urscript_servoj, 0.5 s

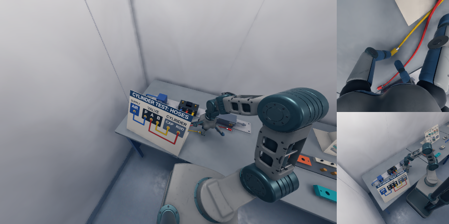R joints 53 -89 22 121 0 37 39, 430 64 853, 0 0 -100, 100 -4 0, 19, tips 0 -19 157, 125 0 138, 0 19 157, -124 0 138. Torso joints 581. Base. Camera 11 185 1545, 57 18 -80, 30 -96 0
servoj([0.9178, -1.5519, 0.3889, 2.1098, 0.0048, 0.6457, 0.6761])
rq_move(224)
set_thumb([0.000, -0.019, 0.157])
set_index([0.125, 0.000, 0.138])
set_middle([0.000, 0.019, 0.157])
set_ring([-0.124, 0.000, 0.138])
set_torso([0.581])
set_base([0.000, 0.000, 0.0000])

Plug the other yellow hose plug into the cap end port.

servoj([0.9322, -1.5692, 0.5070, 2.0965, -0.0055, 0.5368, 0.7229])
rq_move(225)
set_index([0.125, 0.000, 0.137])
set_ring([-0.125, 0.000, 0.137])
set_base([0.000, 0.000, 0.0003])
